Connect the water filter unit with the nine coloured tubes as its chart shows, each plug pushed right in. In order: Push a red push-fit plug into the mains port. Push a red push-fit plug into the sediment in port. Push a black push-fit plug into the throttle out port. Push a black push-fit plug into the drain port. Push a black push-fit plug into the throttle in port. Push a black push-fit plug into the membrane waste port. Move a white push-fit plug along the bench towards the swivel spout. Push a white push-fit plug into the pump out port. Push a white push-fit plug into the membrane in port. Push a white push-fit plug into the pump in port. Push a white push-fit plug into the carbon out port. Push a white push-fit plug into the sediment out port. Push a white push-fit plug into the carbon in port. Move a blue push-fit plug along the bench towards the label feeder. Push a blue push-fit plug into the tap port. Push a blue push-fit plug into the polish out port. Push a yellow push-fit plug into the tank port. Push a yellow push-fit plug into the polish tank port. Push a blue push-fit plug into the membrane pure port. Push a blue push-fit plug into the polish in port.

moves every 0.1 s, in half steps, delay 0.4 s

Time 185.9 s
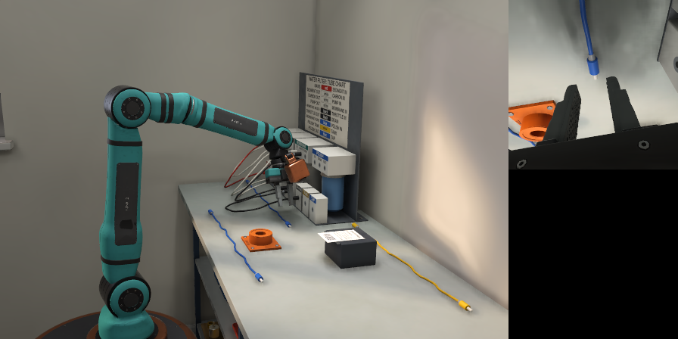C514 R528640688512591462595500530029

R507548479476506494500
R505544482
R502534485
R501522489
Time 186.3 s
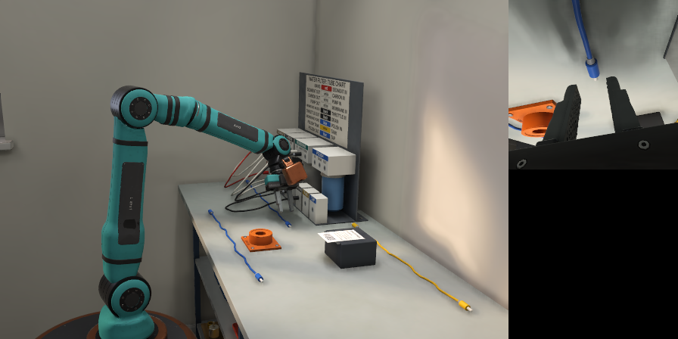C514 R528647686515582445597500526029

R500512492
hold
R499502496
hold
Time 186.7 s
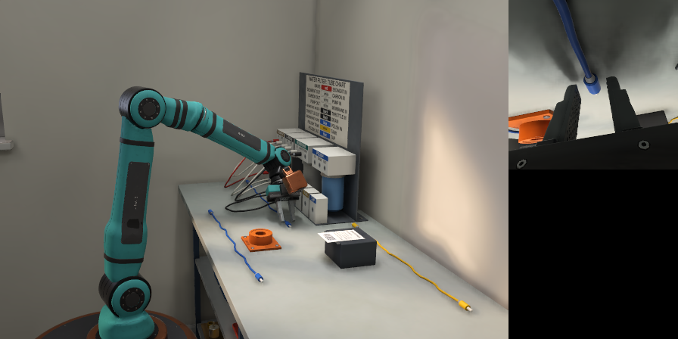C514 R529653684515579440597500524029

R499498498500500500471
hold
hold
hold
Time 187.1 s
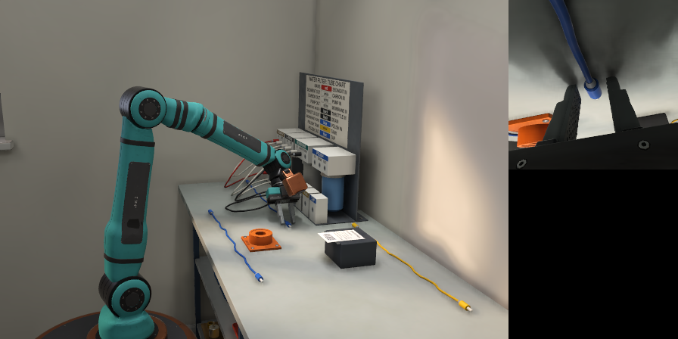C514 R529654683515579440597500525029

hold
hold
hold
hold
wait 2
